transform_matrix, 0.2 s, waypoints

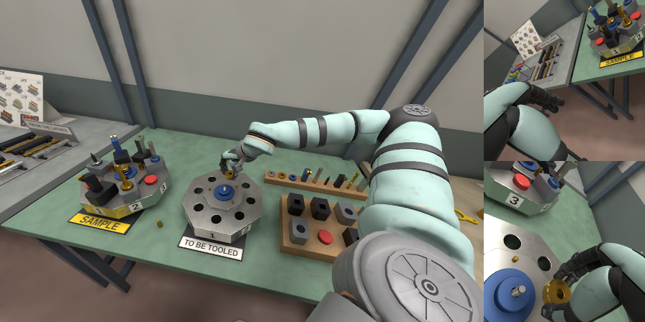R 473 -276 1001, 0 -1 -100, 99 14 0, 28, tips 13 19 105, 20 59 106, 5 61 106. L 270 329 1201, 0 0 -100, -100 0 0, 81, tips 13 10 103, 18 -89 104, 3 -90 105. Base. Head -36 31. Camera 139 -52 1368, 62 -50 -61, -58 -81 8
right matrix: -0.141 0.990 0.002 0.473 0.990 0.141 -0.009 -0.276 -0.010 0.000 -1.000 1.001; gripper: 0.028; thumb: 0.013 0.019 0.105; index: 0.020 0.059 0.106; middle: 0.005 0.061 0.106
left matrix: 0.001 -1.000 -0.003 0.270 -1.000 -0.001 0.001 0.329 -0.001 0.003 -1.000 1.201; gripper: 0.081; thumb: 0.013 0.010 0.103; index: 0.018 -0.089 0.104; middle: 0.003 -0.090 0.105
base: 0.000 0.000 0.000
head: -0.623 0.543

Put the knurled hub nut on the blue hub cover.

right matrix: -0.269 0.963 -0.001 0.463 0.963 0.269 0.003 -0.255 0.003 0.000 -1.000 0.996; gripper: 0.013; thumb: 0.013 0.033 0.101; index: 0.020 0.053 0.104; middle: 0.005 0.053 0.103
left matrix: 0.001 -1.000 -0.002 0.270 -1.000 -0.001 0.002 0.329 -0.002 0.002 -1.000 1.201
